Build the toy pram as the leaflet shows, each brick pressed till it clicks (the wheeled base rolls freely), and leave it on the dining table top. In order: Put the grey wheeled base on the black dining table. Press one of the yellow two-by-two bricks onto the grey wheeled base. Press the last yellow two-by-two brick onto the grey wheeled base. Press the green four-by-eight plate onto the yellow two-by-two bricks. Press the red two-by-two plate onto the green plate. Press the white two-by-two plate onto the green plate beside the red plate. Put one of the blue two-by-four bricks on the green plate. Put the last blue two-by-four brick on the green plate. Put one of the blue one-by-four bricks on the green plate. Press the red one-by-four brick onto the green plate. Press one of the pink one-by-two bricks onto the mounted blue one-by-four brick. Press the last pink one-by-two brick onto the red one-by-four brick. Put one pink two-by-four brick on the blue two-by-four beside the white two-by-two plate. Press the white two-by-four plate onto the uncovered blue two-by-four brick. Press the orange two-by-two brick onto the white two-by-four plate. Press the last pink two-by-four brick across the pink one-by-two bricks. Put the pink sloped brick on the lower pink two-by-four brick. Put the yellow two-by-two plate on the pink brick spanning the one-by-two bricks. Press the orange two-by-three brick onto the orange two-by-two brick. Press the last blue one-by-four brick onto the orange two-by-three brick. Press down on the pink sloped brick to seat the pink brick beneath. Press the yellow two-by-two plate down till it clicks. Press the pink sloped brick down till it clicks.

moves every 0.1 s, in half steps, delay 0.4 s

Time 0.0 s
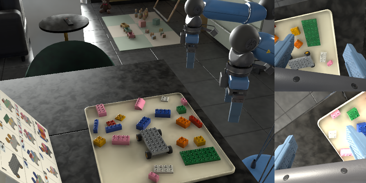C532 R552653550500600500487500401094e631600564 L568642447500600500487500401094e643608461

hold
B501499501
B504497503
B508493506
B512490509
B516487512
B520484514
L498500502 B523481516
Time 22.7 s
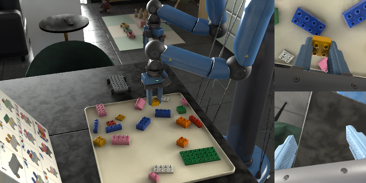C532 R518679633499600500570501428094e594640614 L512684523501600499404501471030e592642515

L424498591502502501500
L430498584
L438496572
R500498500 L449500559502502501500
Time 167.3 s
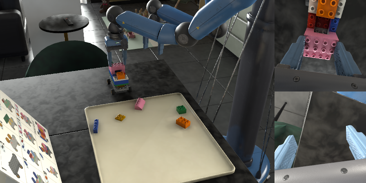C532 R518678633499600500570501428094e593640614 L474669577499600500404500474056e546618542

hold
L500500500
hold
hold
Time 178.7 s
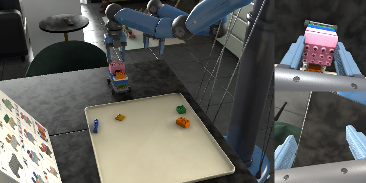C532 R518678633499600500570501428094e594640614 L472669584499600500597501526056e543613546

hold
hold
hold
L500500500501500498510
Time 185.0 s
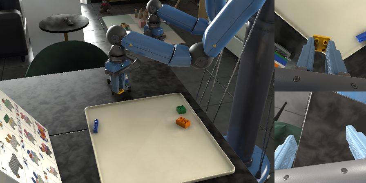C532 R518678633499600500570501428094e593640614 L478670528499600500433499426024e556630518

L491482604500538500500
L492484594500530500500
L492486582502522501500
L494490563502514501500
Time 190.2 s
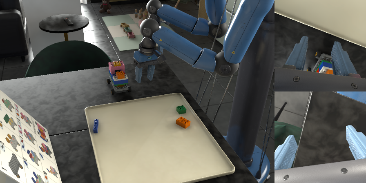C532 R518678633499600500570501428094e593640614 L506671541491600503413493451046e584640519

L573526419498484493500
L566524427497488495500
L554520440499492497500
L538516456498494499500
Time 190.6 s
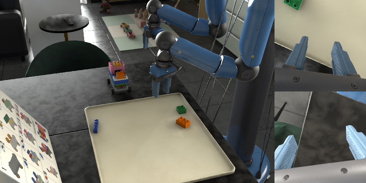C532 R518678633499600500570501428094e593640614 L523677522496600501421498438046e601642515

L525510470498496499500
L513504485
L504502495
hold
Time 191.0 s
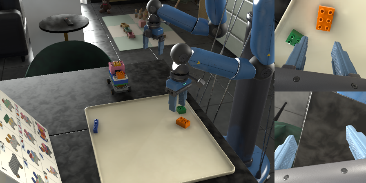C532 R518678633499600500570501428094e593640614 L538682507500600501428501431046e615641516

hold
L500514500
L500530500
L501542498
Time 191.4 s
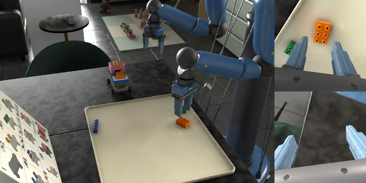C532 R518678633499600500570501428094e594640614 L541683502500600500429500430046e618641518

L499546497
L498538499
L500524500499500502460
L500512500499500502460
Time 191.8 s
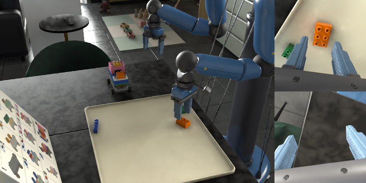C532 R518678633499600500570501428094e594640614 L541688502500600500429500430046e618640518

L500506500500500500460
hold
hold
L500500500500500500469
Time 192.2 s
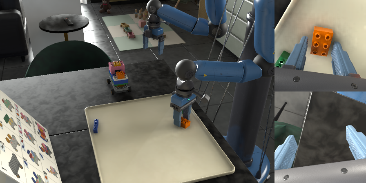C532 R518678633499600500570501428094e594640614 L541695502500600500429500430046e619640518

hold
hold
hold
hold
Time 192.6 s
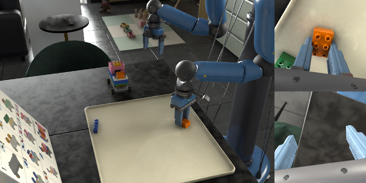C532 R518678633499600500570501428094e594640614 L541695502500600500429500430030e619640518

hold
L490494511500502500500
L475486523500504500500
L461478536500506500500
L451472547500510500500
L439466558500514500500
L429460567502518501500
L423456574502520501500
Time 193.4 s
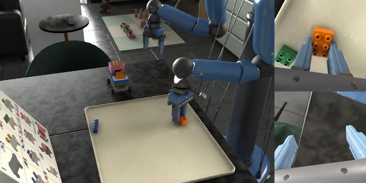C532 R518678633499600500570501428094e594640614 L537693506500600500427500431030e617641517

L420454577500524500500
L417452578502526501500
L417454578503526503500
L415454577503524505500
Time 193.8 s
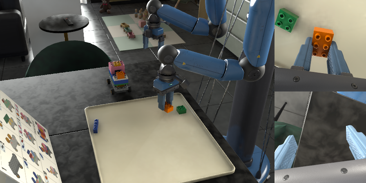C532 R518678633499600500570501428094e594640614 L523686519500600500420499440030e604642514

L417454578502524507500
L418452576503522505500
L421454575501518503500
L426458570500514500500
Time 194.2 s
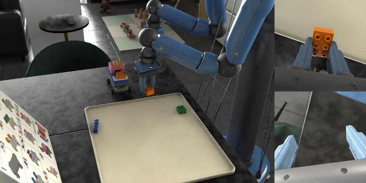C532 R518678633499600500570501428094e594640614 L505676536499600500410499457030e583640518

L438468562499512497500
L454494544499506496500
L472520527499502496500
L487528513499500497500
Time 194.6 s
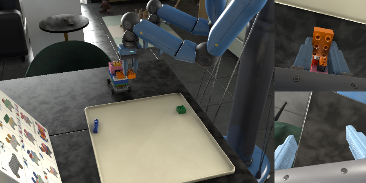C532 R518678633499600500570501428094e594640614 L487666553496600501404497471030e564633527

L497522503
L500512500
hold
hold
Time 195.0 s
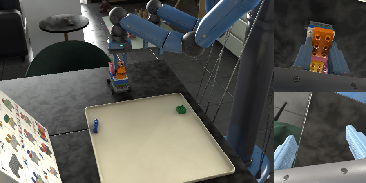C532 R518678633499600500570501428094e594640614 L478666562500600500403500475030e552625533

L502502501
L502506501
L500506500
L501508498
L503510499
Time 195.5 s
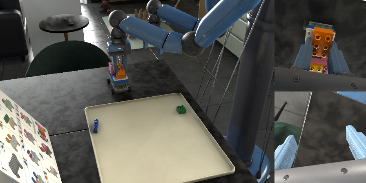C532 R518678633499600500570501428094e594640614 L478668562500600500403500475030e551625534

L503514499
L504518499
L505522497
hold
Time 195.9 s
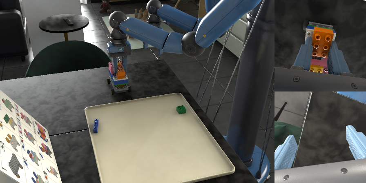C532 R518678633499600500570501428094e593640614 L478670562500600500403500475030e552625534

hold
L502508501
L500500500
hold
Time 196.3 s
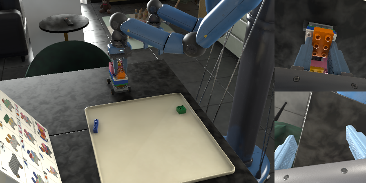C532 R518678633499600500570501428094e594640614 L478671562499600500403499475030e552625533

hold
hold
L500500500500500500510
hold
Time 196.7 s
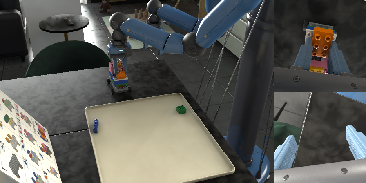C532 R518679633499600500570501428094e594640614 L478671562499600500403499475030e552625533

hold
hold
hold
hold
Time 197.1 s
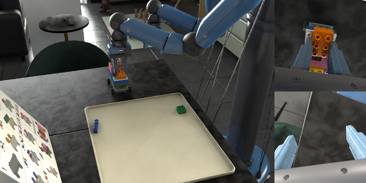C532 R518678633499600500570501428094e593640614 L478671562499600500403499475030e552625533

hold
hold
L500482500
L500462500
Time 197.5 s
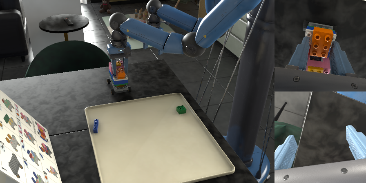C532 R518678633499600500570501428094e593640614 L478671562500600500403500475040e552625533

L499446497501500503500
L496444488503496505530
L484466453501482503500
L474496418501464498500
L467520401499450496500
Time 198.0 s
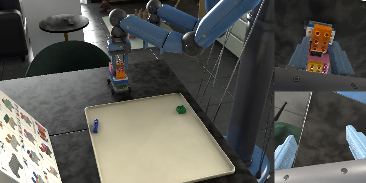C532 R518678633499600500570501428094e593640614 L478665562499600500403499475040e551625534

L467534396499440496500
L467538396499432497500
L468536399498428499500
L467534401500426500500
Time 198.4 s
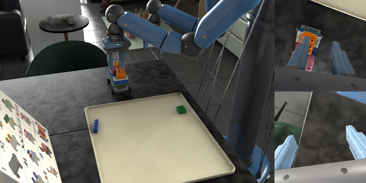C532 R518678633499600500570501428094e593640614 L474660549498600501410499457049e549624530

L467534401500428500500
L466536398499432502500
L466536398499438502500
L471532410500452500500
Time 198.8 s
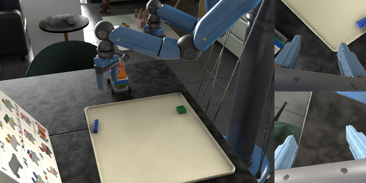C532 R518678633499600500570501428094e593640614 L467669527500600500444500417070e546623521

L476530427498466499500
L485530455497480501500
L494528481
L499516496
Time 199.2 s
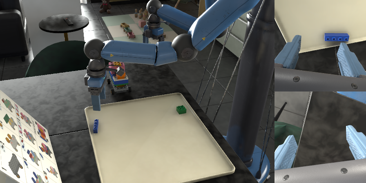C532 R518678633499600500570501428094e594640614 L459677505500600501490501401070e540618511

hold
hold
hold
L499512502
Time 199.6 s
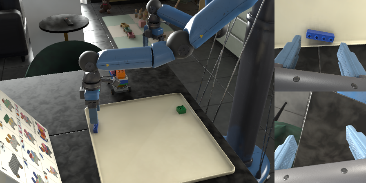C532 R518678633499600500570501428094e594640614 L457683496500600500502500400070e535613506

L497526501
L497536501
L500540500502498501500
L500532500
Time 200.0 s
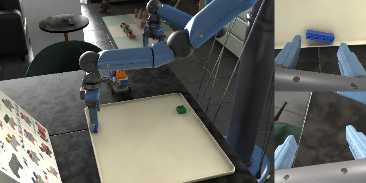C532 R518678633499600500570501428094e594640614 L457683496500600500502500400070e535613506

L500522500500500500460
L500512500500500500460
L500504500500500500460
L500502500
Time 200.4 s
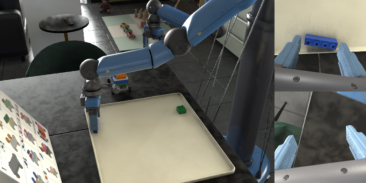C532 R518678633499600500570501428094e594640614 L456691496500600500503500400070e533611506

hold
L502500501500500500490
L502500501500500500490
L500500500500500500490
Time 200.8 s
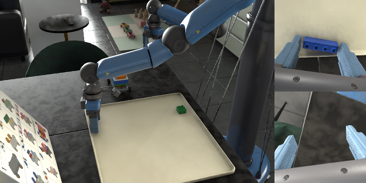C532 R518678633499600500570501428094e593640614 L456694496500600500503500400066e531608506

hold
hold
hold
R500490500e502490501 L500490500e502492501
